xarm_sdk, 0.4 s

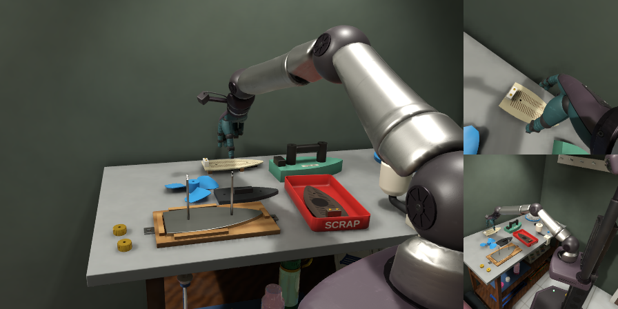R 812 -166 64, 0 0 -100, 95 -32 0, 92, tips 15 -7 124, 24 101 126, 6 100 125, -10 40 66, -21 39 60. Base. Camera -133 435 426, 79 -52 -32, -54 -84 1
arm.set_servo_cartesian([812.0, -166.5, 63.8, 180.0, -0.1, 71.4])
arm.set_gripper_position(816)
arm.move_thumb(15.2, -6.8, 124.4)
arm.move_index(23.7, 100.6, 125.5)
arm.move_middle(5.9, 100.0, 125.0)
arm.move_ring(-9.7, 40.1, 66.0)
arm.move_little(-21.4, 38.7, 59.7)
base.move(0.0, 0.0, 0.0)

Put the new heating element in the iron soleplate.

arm.set_servo_cartesian([812.4, -167.6, 33.7, 180.0, -0.1, 70.9])
arm.set_gripper_position(813)
arm.move_index(23.8, 100.6, 125.5)
arm.move_middle(5.8, 100.0, 125.1)
arm.move_ring(-9.7, 40.0, 65.7)
arm.move_little(-21.3, 39.2, 59.5)
base.move(-0.1, -0.1, 0.0)
